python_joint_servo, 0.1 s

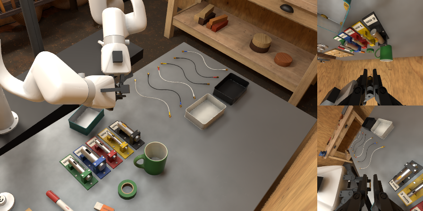R joints 82 -26 -64 134 41 41 -43, 483 -96 1024, 10 81 -58, 56 -53 -64, 14. L joints -8 -6 45 141 -40 -12 -136, 450 -61 1004, 58 -54 -61, 64 76 -7, 11. Camera 964 -620 1736, -35 58 -73, 80 60 9
right.servo_j([1.437, -0.460, -1.115, 2.346, 0.718, 0.712, -0.754])
right.gripper.move(0.014)
left.servo_j([-0.145, -0.106, 0.786, 2.461, -0.702, -0.213, -2.370])
left.gripper.move(0.011)

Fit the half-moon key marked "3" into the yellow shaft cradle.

right.servo_j([1.441, -0.466, -1.112, 2.364, 0.729, 0.693, -0.765])
left.gripper.move(0.008)
